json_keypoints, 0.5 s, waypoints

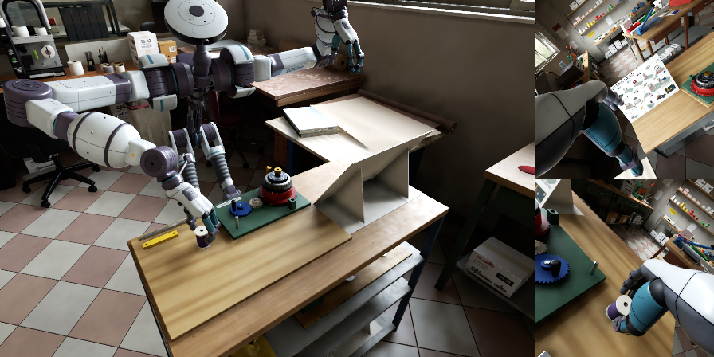R 751 -257 71, 1 -1 -100, 91 42 0, 53, tips 22 20 153, 33 93 155, 9 93 154. L 477 483 424, 0 0 -100, -100 0 0, 119, tips 21 14 152, 30 -130 154, 6 -130 154. Base. Camera 1467 -424 746, -72 41 -56, 49 87 0
{"right": {"points": [750.3, -255.6, 191.4, 718.4, -272.1, 71.3, 784.4, -241.9, 71.5], "thumb": [21.8, 20.1, 153.4], "index": [33.4, 93.0, 155.0], "middle": [9.3, 93.2, 154.4]}, "left": {"points": [477.0, 483.2, 543.7, 407.4, 483.2, 423.8, 546.4, 483.2, 423.7], "thumb": [21.5, 13.6, 151.9], "index": [29.9, -129.6, 153.6], "middle": [5.8, -130.1, 154.5]}, "base": [0.0, 0.0, 0.000]}

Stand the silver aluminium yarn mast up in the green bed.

{"right": {"points": [750.2, -255.6, 205.7, 715.4, -273.5, 85.5, 787.4, -240.5, 85.8], "thumb": [21.7, 18.3, 153.4], "index": [34.0, 97.7, 155.0], "middle": [9.3, 97.6, 154.4]}, "base": [0.1, 0.0, 0.000]}
